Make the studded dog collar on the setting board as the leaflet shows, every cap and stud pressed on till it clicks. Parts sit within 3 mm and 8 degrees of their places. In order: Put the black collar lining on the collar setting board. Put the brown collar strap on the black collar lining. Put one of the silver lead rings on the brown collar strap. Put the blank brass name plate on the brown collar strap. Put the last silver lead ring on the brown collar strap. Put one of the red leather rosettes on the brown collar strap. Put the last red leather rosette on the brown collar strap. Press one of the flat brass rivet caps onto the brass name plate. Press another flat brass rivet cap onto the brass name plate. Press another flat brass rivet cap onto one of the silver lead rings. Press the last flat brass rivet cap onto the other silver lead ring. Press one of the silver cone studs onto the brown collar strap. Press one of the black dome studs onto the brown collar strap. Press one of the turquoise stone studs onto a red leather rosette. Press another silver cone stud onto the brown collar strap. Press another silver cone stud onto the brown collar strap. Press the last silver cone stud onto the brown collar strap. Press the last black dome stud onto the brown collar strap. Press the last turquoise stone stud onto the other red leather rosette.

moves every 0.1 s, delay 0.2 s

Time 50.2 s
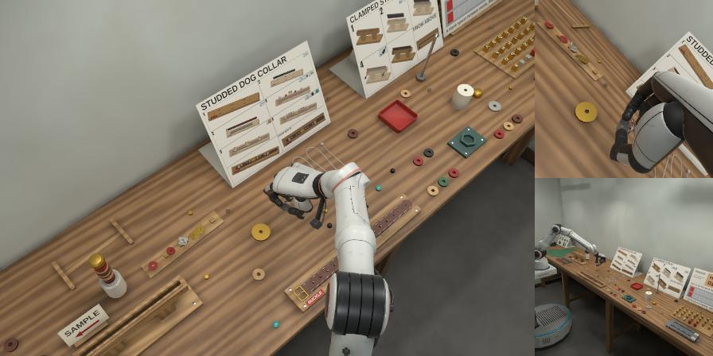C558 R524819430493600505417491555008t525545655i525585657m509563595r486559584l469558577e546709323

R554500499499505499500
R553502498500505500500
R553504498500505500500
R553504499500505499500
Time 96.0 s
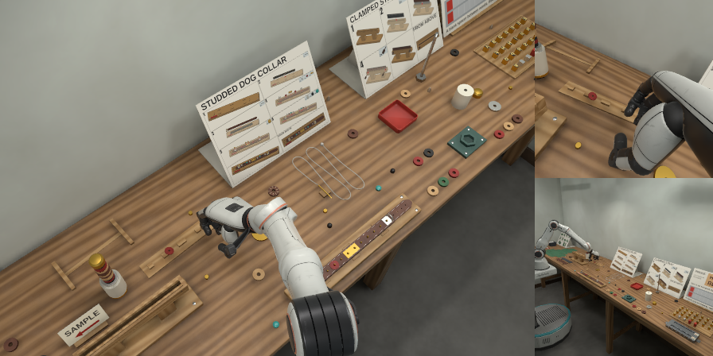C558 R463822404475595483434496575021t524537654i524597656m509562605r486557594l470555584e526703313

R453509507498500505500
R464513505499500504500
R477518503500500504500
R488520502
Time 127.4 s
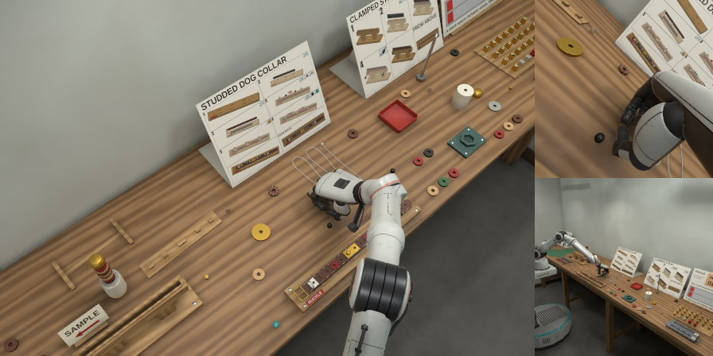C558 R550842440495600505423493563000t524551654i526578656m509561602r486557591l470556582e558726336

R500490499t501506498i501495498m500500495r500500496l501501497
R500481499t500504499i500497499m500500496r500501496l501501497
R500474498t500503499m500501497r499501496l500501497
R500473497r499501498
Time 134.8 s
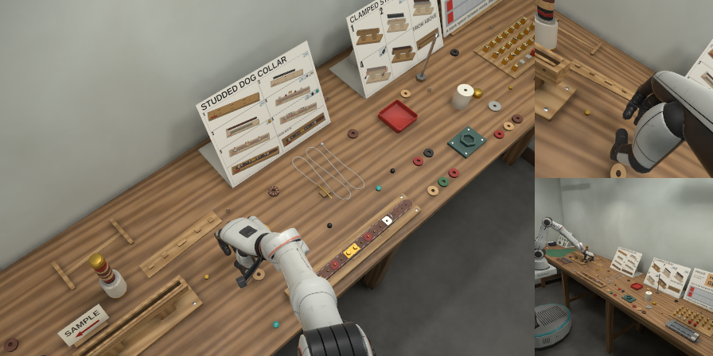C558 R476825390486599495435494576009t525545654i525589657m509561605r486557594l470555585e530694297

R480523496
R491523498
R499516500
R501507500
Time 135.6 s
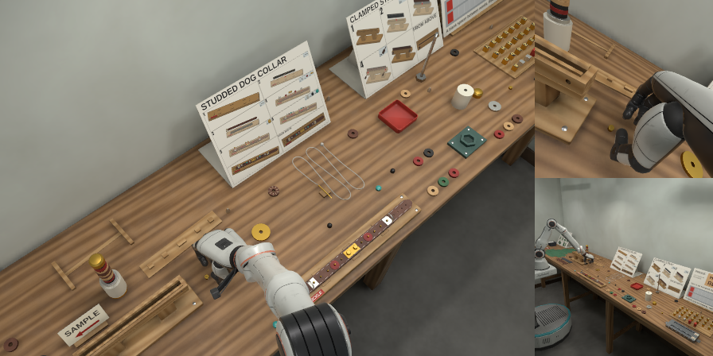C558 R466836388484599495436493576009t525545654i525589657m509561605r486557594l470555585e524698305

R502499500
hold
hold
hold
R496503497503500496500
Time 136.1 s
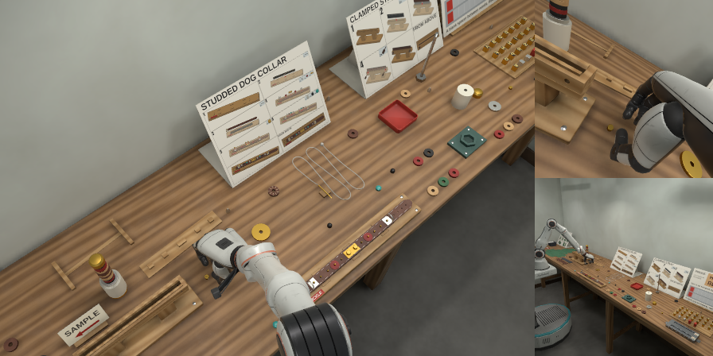C558 R466835388484599495436493576009t525545654i525589657m509561605r486557594l470555585e524698305

R493507494507500492500
R492510493508500492500
R495511494506501494500
R498512495502501496500
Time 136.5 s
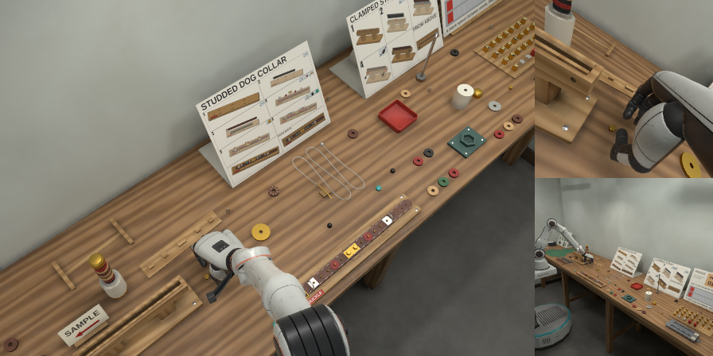C558 R464838387491600501435493576009t525545654i525589657m509561605r486557594l470555585e521698303

R500511497501500498500
R501505500
R501501500
Rt499499501
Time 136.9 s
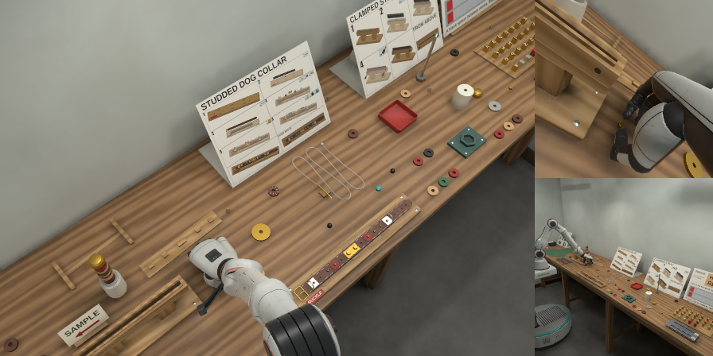C558 R464842386496600505436493576009t525545654i525589657m509561605r486557594l470555585e519699304

hold
Rt499502501i500497500
R500499499t499504501i500495500
R500498499i500495500
Ri500495500
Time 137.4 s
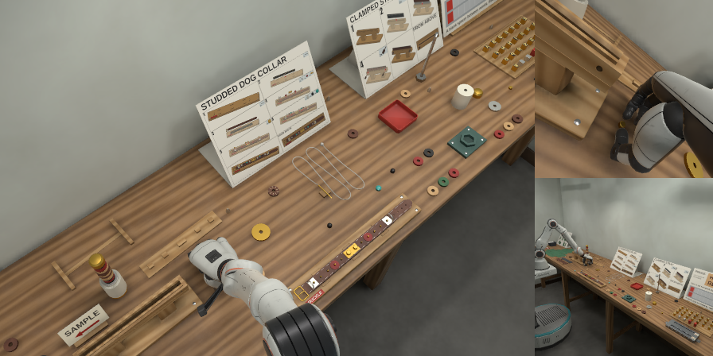C558 R464842386496600505436493576006t524547654i525587657m509561605r486557594l470555585e519699304

Rt501503500i501495500
Ri501494500
Rt500503500i501494500
Rt500499500i500499499
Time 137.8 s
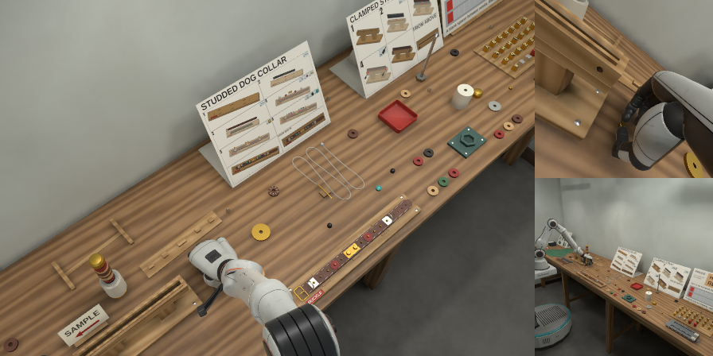C558 R464842386496600505436493576000t525551655i526581657m509561605r486557594l470555585e519699304

Rt500501499i500498498m500500499r500500499l500500499
Rt500503498i500497497m500500496r500500496l500501497
Rm500500495l501501496
Rt500504499m500500495r500500496l501501496
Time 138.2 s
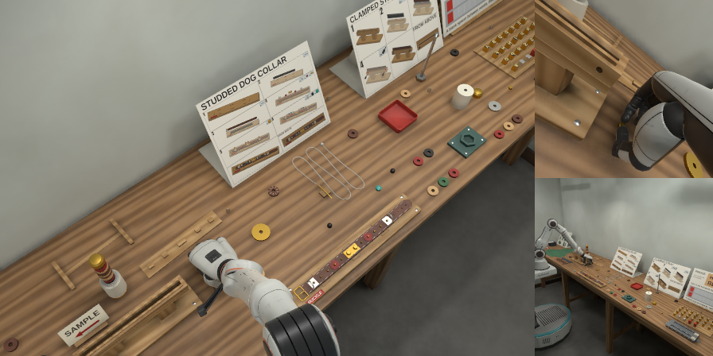C558 R464842386496600505436493576000t524551654i526580656m509562603r486557593l469556583e519699304

Rm500500496r500500496l501501497
R500498499t501503499m500500496r500501496l500501497
R500490499m500501497
R501482500
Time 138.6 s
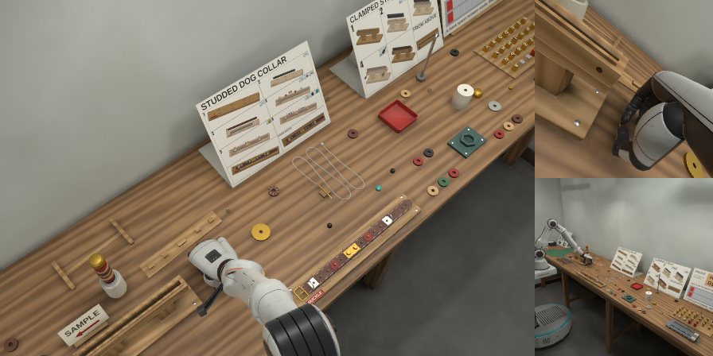C558 R464842386496600505436493576000t524552654i526579655m509562597r486557587l470557578e519698304

R501475501t500504499i500497500m500500498r499502498l500500499
R502474501t500504498m500500498r499501497l500500498
R505475505t501505498i501495499m500501497r500501497l500501497
R509478509t501506497i501494498m500501497r500501497l501501497
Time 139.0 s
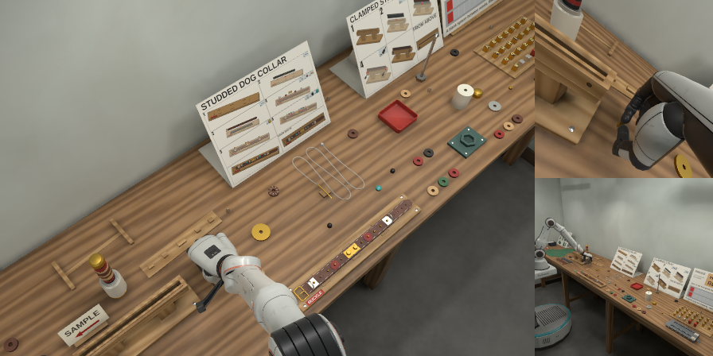C558 R464832387496600505435493576000t524552654i526579657m509562594r486559585l469558577e522695298

R515484517m500501496r500501497l500501497
R522491523t501507497r500501497
R529496532r500502498
R535498538
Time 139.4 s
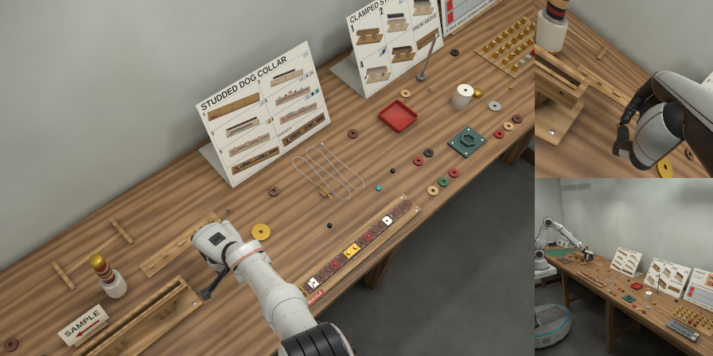C558 R470825394496600505435493576000t524552655i526578657m509564590r486559581l469559573e526694297

R537499541
R536499540
R536499540501499500500
R536499540
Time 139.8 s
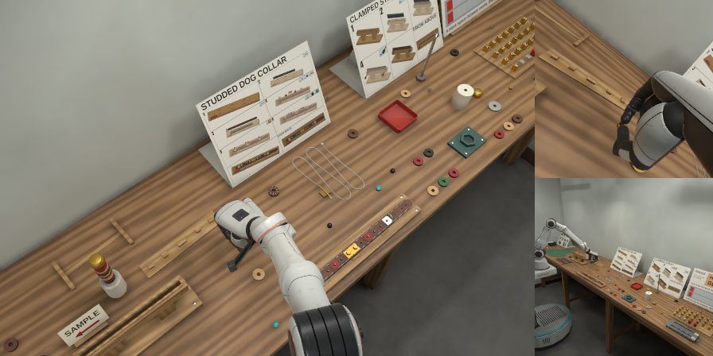C558 R485825411496600504435494576000t524552655i526578657m509564590r486561580l469559572e529699307

R536499540
R537499540
R540499535
R544499529
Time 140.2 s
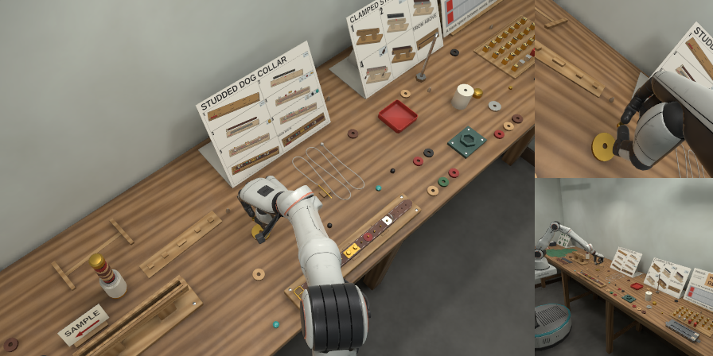C558 R501825429495600504434494575000t524552655i526578657m509564590r486561580l469559572e534706319

R549498517501500500500
R552498503
R548498485
R540499470
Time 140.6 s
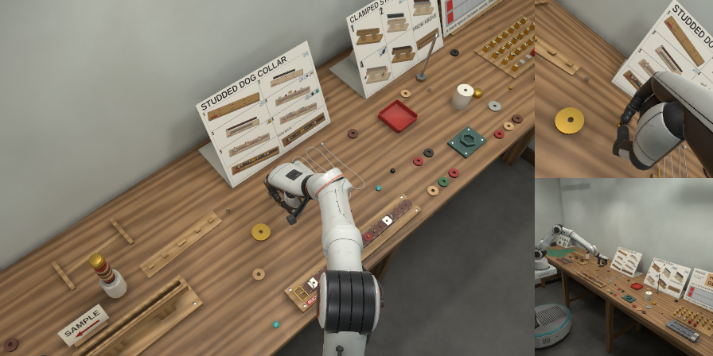C558 R522825437495600504434493575000t524552655i526578657m509564590r486561580l469559572e543710324

R527499457
R515499448
R508500444
R506500444499499499500
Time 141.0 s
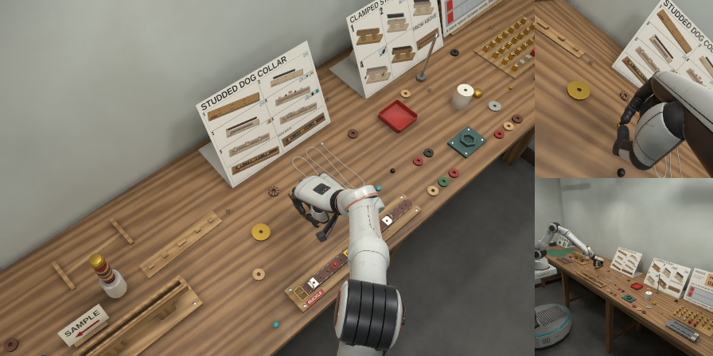C558 R534825421495600506434492575000t524552655i526578657m509564590r486561580l469559572e547703314

R506500444
R506500444
R506500446
R506502451
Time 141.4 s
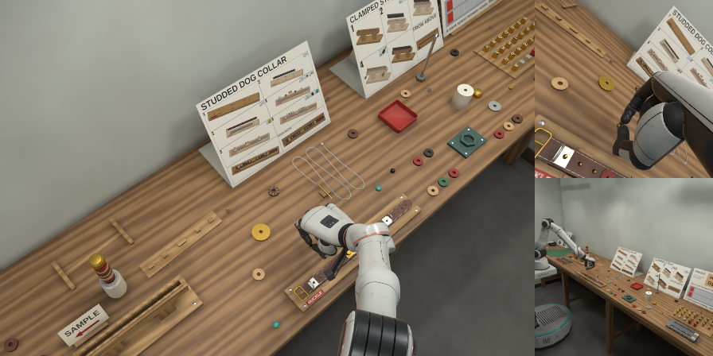C558 R538825397495600507434492575000t524552655i526578657m509564590r486561580l469559572e546694298

R503508466
R501513480
R500510492
R500504497498499500500
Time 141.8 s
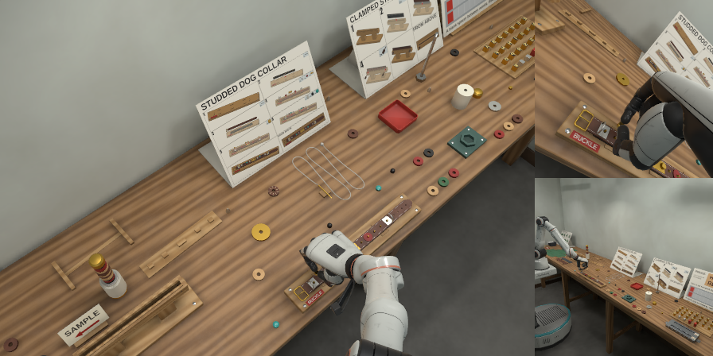C558 R540828382495600507434492575000t524552655i526578657m509564590r486561580l469559572e546692290

hold
hold
hold
hold
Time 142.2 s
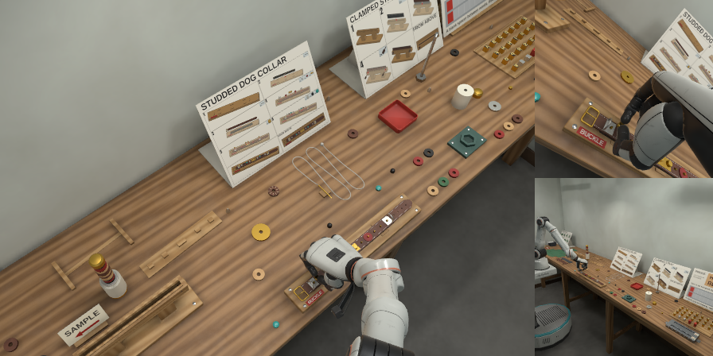C558 R540829382495600505433493574000t524552655i526578657m509564590r486561580l469559572e546692290

R499499499
hold
R499500500
R499500500
hold
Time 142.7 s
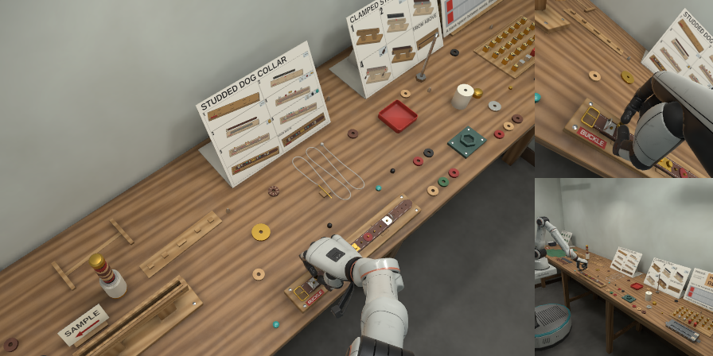C558 R540829381495600505433493574000t524552655i526578657m509564590r486561580l469559572e546692290

hold
R498504496
R497508494
R497509496
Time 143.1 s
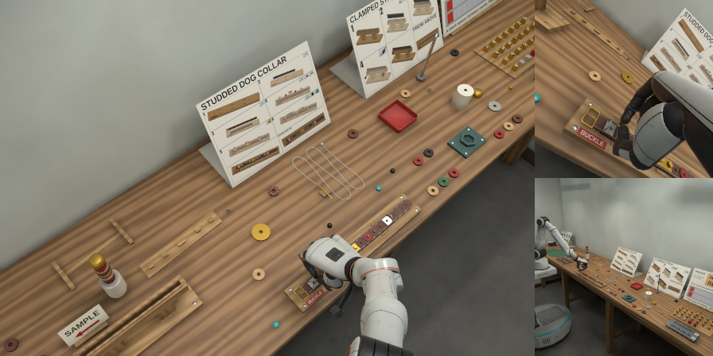C558 R539830381495600505433493574000t524552655i526578657m509564590r486561580l469559572e546692291

R497507499
R498506500
R499505500
R500503500
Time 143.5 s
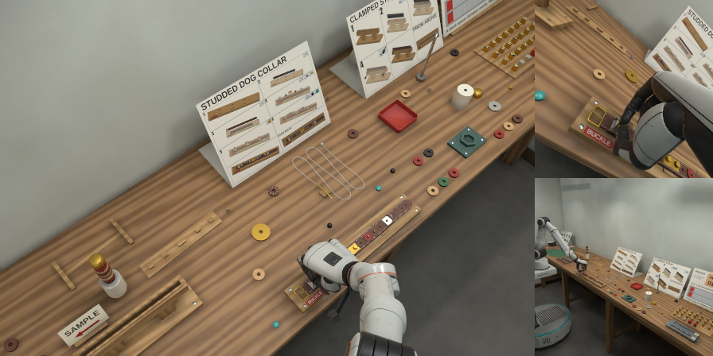C558 R538833380495600505433493574000t524552655i526578657m509564590r486561580l469559572e546693293

hold
hold
R500505500t503510495i502492496
R500508500t503513494i502489495
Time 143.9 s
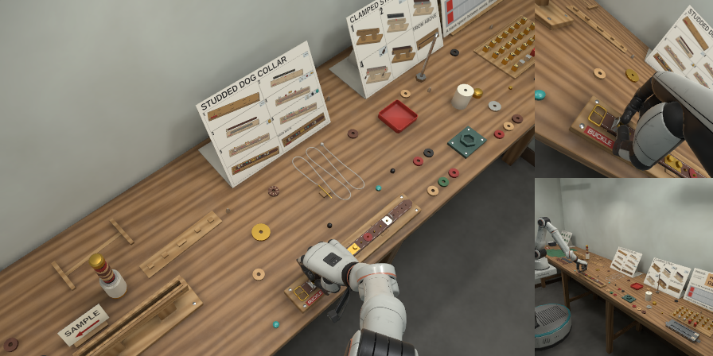C558 R538833380495600505434493574000t524552655i526578657m509564590r486561580l469559572e547693293

R500511500
R500513499t501513495i502488494
R500513499
hold
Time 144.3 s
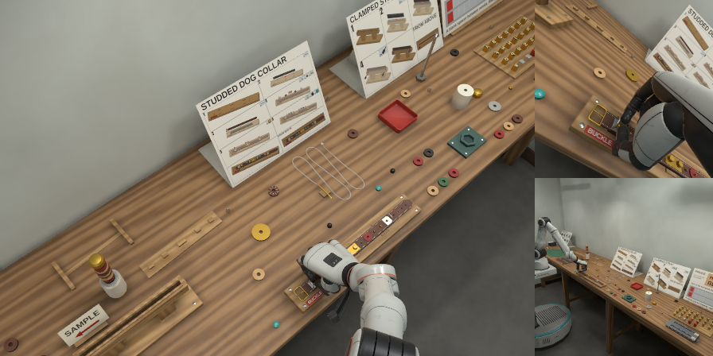C558 R538834381495600506434492574000t525551654i526578656m509564590r486561580l469559572e547693294

hold
hold
R499507499t501507498i501494498
R500504499t500501500i500499500
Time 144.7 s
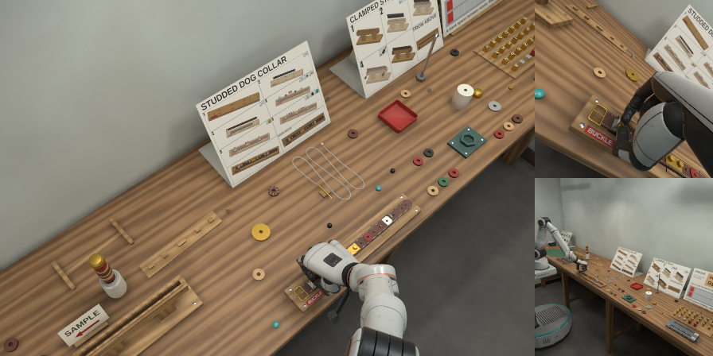C558 R538834381495600505434492574000t524551654i527578655m509564590r486561580l469559572e547693294

R500503499t500499500i500501500
Rt500498500i500502500
Rt500497500i500503500
Rt500496500i499504501
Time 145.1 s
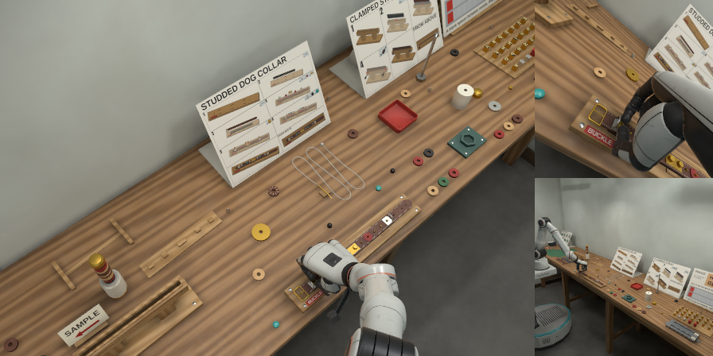C558 R538835381495600505433493574000t524550654i527578654m509564590r486561580l469559572e547693294

Rt500494500i498509501m500499506r500499502l501498503
Rt500493502m500498510r500497509l501496505
Rt500493502i499505501m500498511r500499507l501498507
R499499499t500494502m500500508r500499503
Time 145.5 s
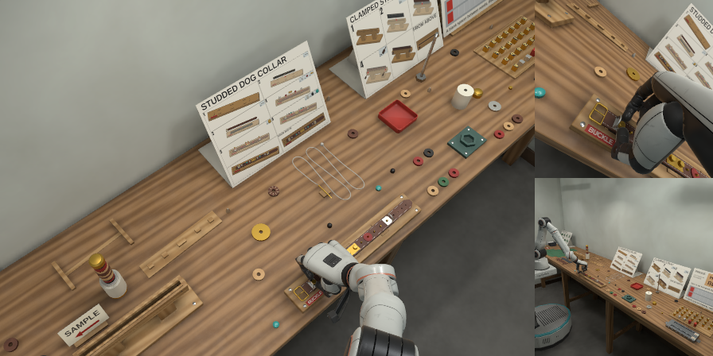C558 R538835380495600505433493574008t524545653i525588656m509562596r486559583l469556575e547693294

R500492499t500495502m500500503r500500503l501500502
R501483499m500500503l500500502
R504475500t500503500l500500502
R507473500t500505499r499500503l500500502
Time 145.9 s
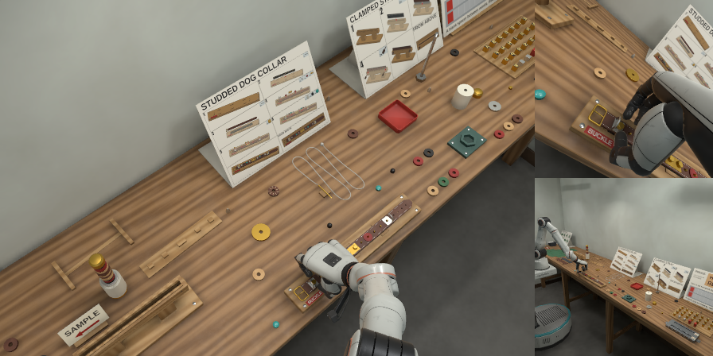C558 R538831380495600505433493574014t524539655i525589656m509561603r486558589l470556580e546692291

R516472500m499501501l501500503
R525471500r500500502
R533466502r500499502
R535464507m500500501
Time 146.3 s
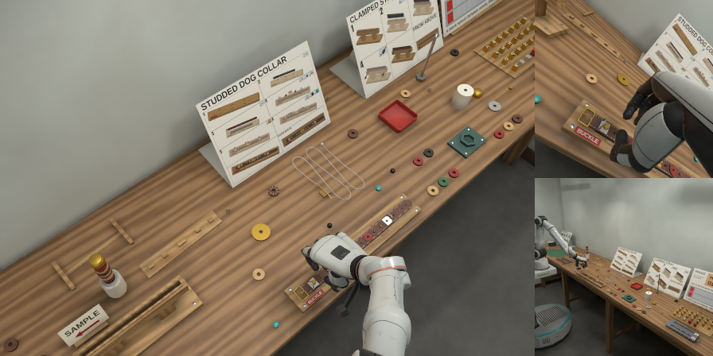C558 R545819380495600506433493574010t524544654i525589656m509562605r486558592l470556584e545690284

R518470519
R495482530499501500500
R474503526
R462520515
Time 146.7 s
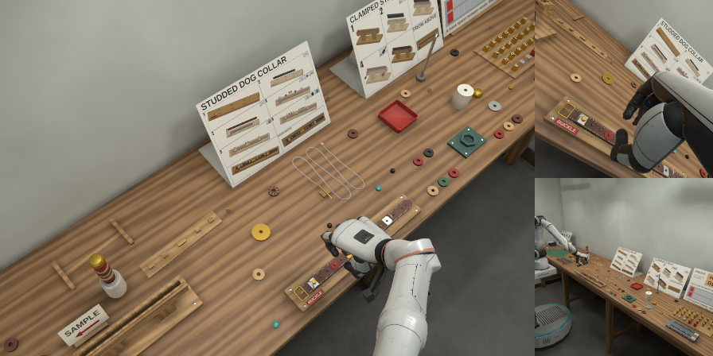C558 R552807388495600505434493575010t524544654i525589656m509561605r486557593l470556584e546690284

R466522507
R476516503
R487508501
hold
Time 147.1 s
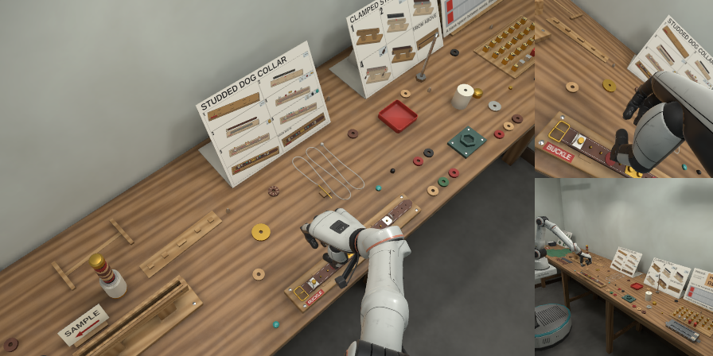C558 R539815393496600504434494575010t524545654i525589656m509561605r486557593l470556584e544691289

hold
hold
B500499500
B500496500
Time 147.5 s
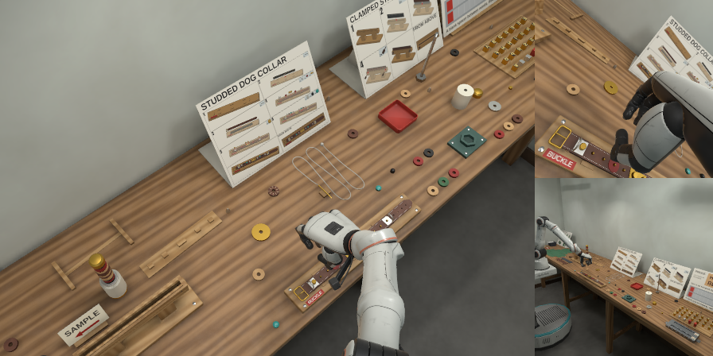C558 R538816393495600505434493575010t524545654i525589656m509561605r486557593l470556584e544691289

B500491500
B499486500
B499481500
B499476500
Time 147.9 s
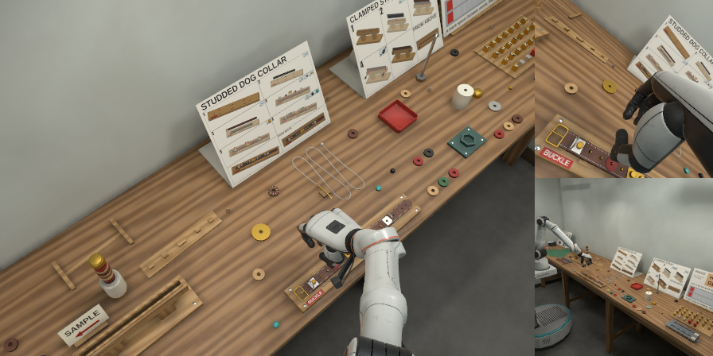C558 R540816395495600505434493575010t524545654i525589656m509561605r486557593l470556584e547691292

B499471500
B499467499
B498463499
B498459500
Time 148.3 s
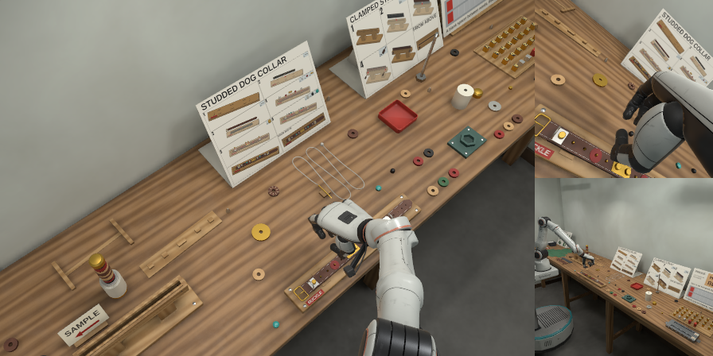C558 R550816403495600505434493575010t524545654i525589656m509561605r486557593l470556584e556691300

B498455500
B498451500
B498447499
B498444499
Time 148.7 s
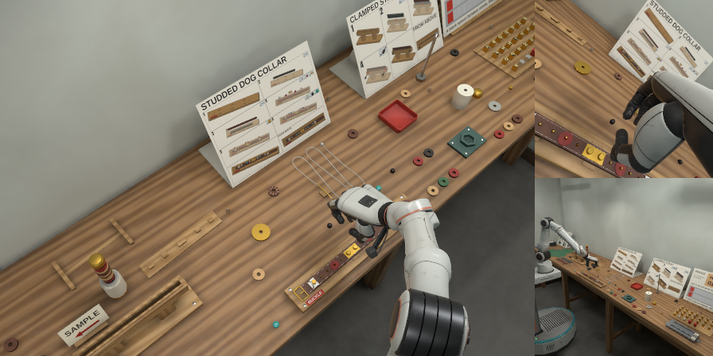C558 R565816416495600505434493575010t524545654i525589656m509561605r486557593l470556584e571691312

B497441500
B497438500
B497435499
B497433499
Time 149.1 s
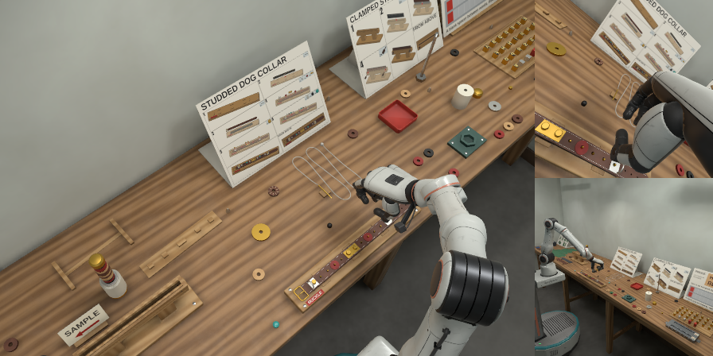C558 R584816432495600505434493575010t524545654i525589656m509561605r486557593l470556584e590691329

B497431500
B497430500
B497428499
B497426499
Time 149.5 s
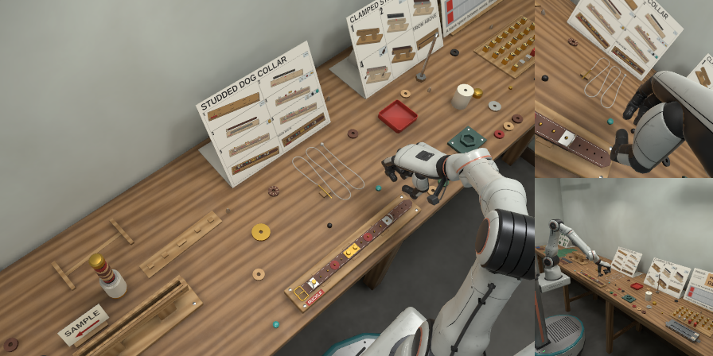C558 R607816452495600505434493575010t524545654i525589656m509561605r486557593l470556584e613691348

B497425499
B497425499
B497426500
B497425500
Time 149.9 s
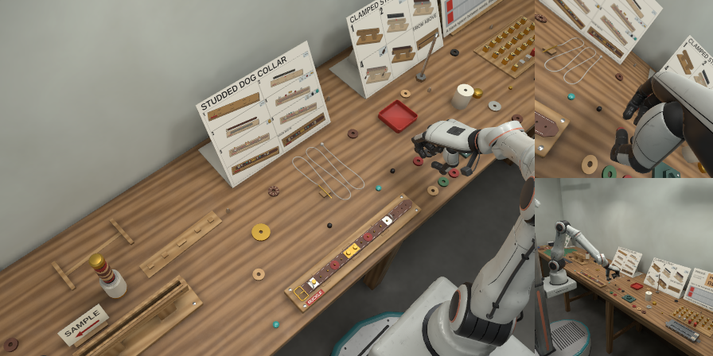C558 R633816473495600505435493575010t524545654i525589656m509561605r486557593l470556584e638691369

B497425499
B497426499
B497428500
B497429500
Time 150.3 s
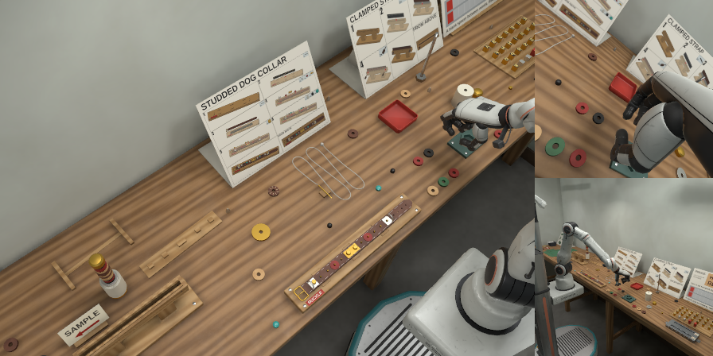C558 R658816494495600505435493575010t524545654i525589656m509561605r486557593l470556584e663691391

B497430499
B497433499
B497436499
B497437500
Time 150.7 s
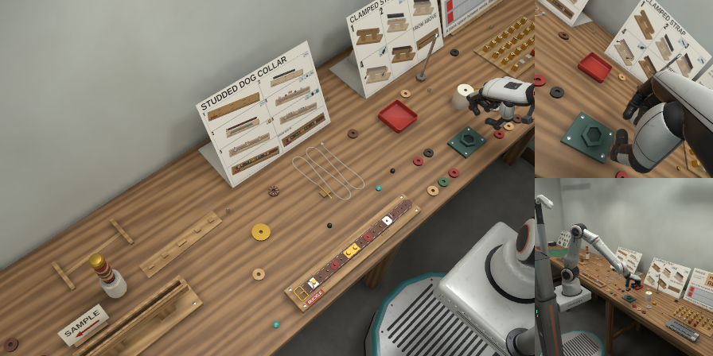C558 R681816514495600505435493576010t524545654i525589656m509561605r486557593l470556584e686691410

B497440500
B498443499
B498446499
B498449500
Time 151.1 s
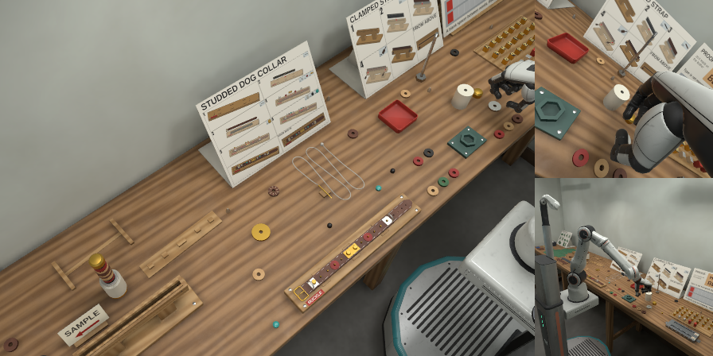C558 R702816531495600505435493576010t524545654i525589656m509561605r486557593l470556584e707691427

B498454500
B498458500
B498461500
B498465499
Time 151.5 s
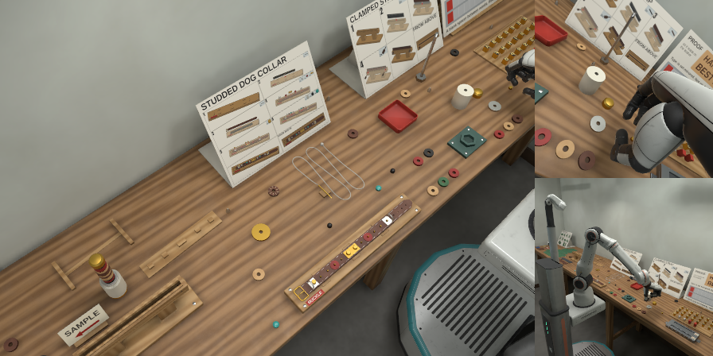C558 R718816544495600505435493576010t524545654i525589656m509561605r486557593l470556584e722691440

B499470499
B499475500
B499480500
B499485500
